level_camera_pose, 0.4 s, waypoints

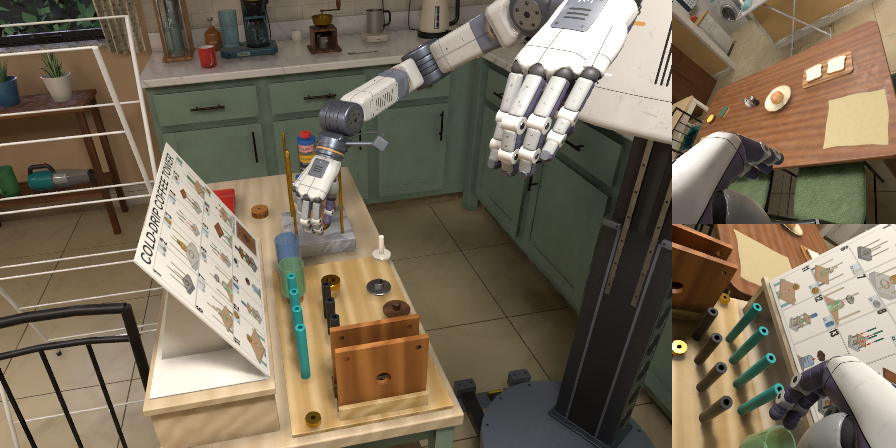R -58 561 917, -5 100 3, -52 0 -85, 24, tips 15 27 124, 24 66 125, 6 66 125, -10 40 66, -21 39 60. L 192 210 486, 0 100 0, 76 0 65, 96, tips 15 12 123, 21 -106 124, 4 -106 125, -13 -107 122, -28 -104 102. Base. Camera 773, -3 52 85, 100 5 0
R486640479495600503448500415024t500500500i500500500m500500500r500500500l500500500 L548553372500600500576500565096t500500500i500500500m500500500r500500500l500500500 B500500500

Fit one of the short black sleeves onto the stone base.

R487658465500600500450500413024r500500499l500500499 L548553372500600500576500564096
